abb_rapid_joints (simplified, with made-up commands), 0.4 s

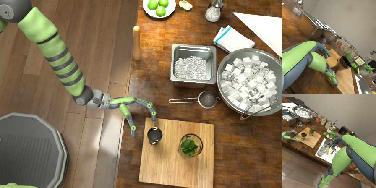R joints -20 7 5 95 -38 54 33, 589 -169 1339, 0 0 -100, 100 0 0, 118, tips 15 -28 141, 23 110 144, 6 110 144. L joints 8 52 12 106 0 -52 49, 807 109 1014, 67 -67 -31, -71 -70 0, 84, tips 15 9 143, 23 -90 144, 6 -90 144. Torso joints 540. Camera 829 -152 2035, -4 35 -93, 99 10 0
T_ROB_R: MoveAbsJ [-19.6,6.7,4.6,95.2,-38.2,54.4,33.5], v10, fine, tool0;
T_ROB_R: g_MoveTo 118.1;
T_ROB_R: Set_thumb [15.1,-27.7,140.8];
T_ROB_R: Set_index [23.2,110.2,143.8];
T_ROB_R: Set_middle [6.2,110.4,143.8];
T_ROB_L: MoveAbsJ [8.1,52.3,11.6,105.9,0.2,-51.9,48.5], v10, fine, tool0;
T_ROB_L: g_MoveTo 83.8;
T_ROB_L: Set_thumb [15.0,8.7,143.3];
T_ROB_L: Set_index [23.0,-90.1,143.9];
T_ROB_L: Set_middle [5.9,-90.1,143.7];
Set_torso [540.4];

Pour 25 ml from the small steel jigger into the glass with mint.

T_ROB_L: MoveAbsJ [4.8,58.0,11.5,97.7,3.8,-50.0,46.4], v100, fine, tool0;
T_ROB_L: g_MoveTo 69.3;
T_ROB_L: Set_thumb [15.1,2.0,145.0];
T_ROB_L: Set_index [23.0,-81.2,143.9];
T_ROB_L: Set_middle [5.9,-81.3,143.7];
